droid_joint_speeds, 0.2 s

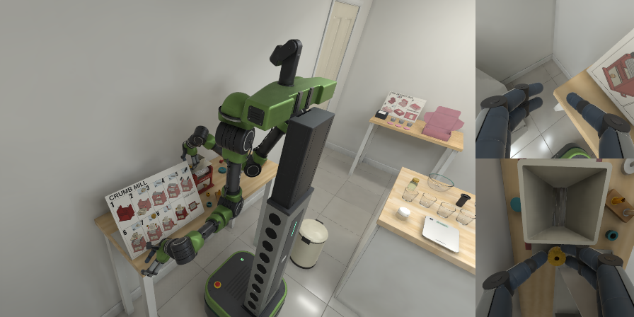R joints -47 19 109 -25 -95 -150, 458 119 173, 0 0 -100, -99 -13 0, 20, tips 0 -19 144, 12 17 145, -12 21 147. L joints 101 -11 114 56 -107 41, 170 592 46, 41 50 -77, 78 -63 0, 32, tips 0 25 145, 12 -24 146, -12 -24 147. Torso joints 712. Base. Camera -421 886 981, 49 -69 -53, -76 -64 11

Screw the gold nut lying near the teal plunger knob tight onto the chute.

[0.01, 0.00, 0.00, 0.03, 0.01, -0.01, 0.84, 0.000, 0.000, 0.000, 0.000, 0.000, 0.000, 0.000, 0.000, 0.000, 0.00, 0.00, -0.01, 0.00, 0.00, 0.00, 0.75, 0.000, 0.000, 0.000, 0.000, 0.000, 0.000, 0.000, 0.000, 0.000, 0.000, 0.000, 0.000, 0.00]
